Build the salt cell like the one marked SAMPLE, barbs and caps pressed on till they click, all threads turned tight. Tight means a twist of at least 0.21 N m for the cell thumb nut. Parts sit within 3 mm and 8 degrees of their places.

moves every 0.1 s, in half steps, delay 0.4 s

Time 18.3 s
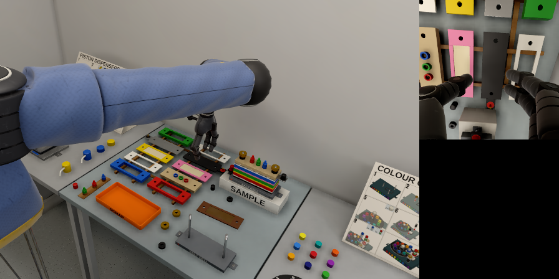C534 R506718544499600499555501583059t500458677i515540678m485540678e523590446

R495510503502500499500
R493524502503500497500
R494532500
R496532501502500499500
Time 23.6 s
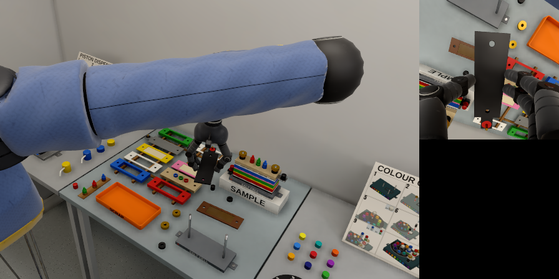C534 R508687479498600501401498512050t500464677i515537678m485537678e549556389

R500516392500422500500e505514404
R502526393500430500500e503540395
R501540411498458499500e503558410
R500552432498484499500
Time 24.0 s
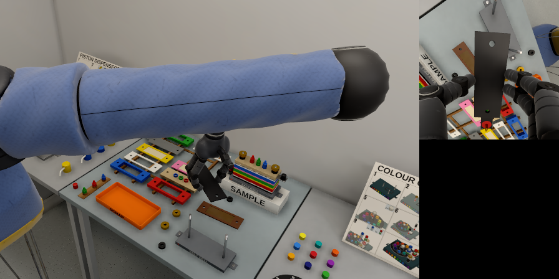C534 R509686458498600499412498453050t500464677i515537678m485537678e552554372

R499548467
R497540489
R496520501
R496508501500500500500
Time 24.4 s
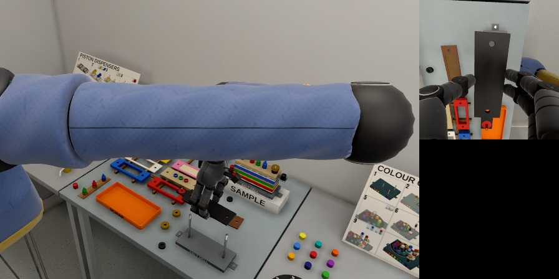C534 R509692436499600498443498418050t500464677i515537678m485537678e553561351

hold
hold
hold
hold
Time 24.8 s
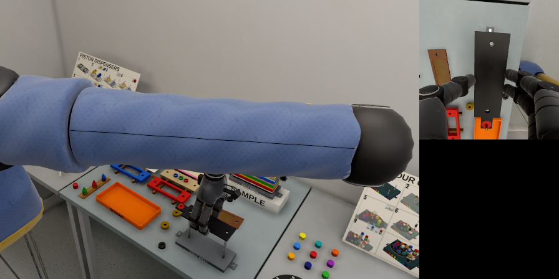C534 R510701432499600498444498417050t500464677i515537678m485537678e553566349

R498498501
R498500501
R496500499
R496502499
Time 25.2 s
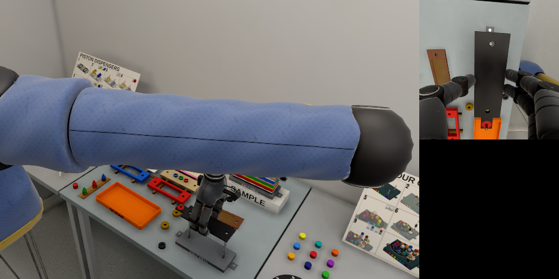C534 R510701432499600498444498417050t500464677i515537678m485537678e553566349

R496502499
R498504499e500518485
R498504499e500522485
R496504499e500522485
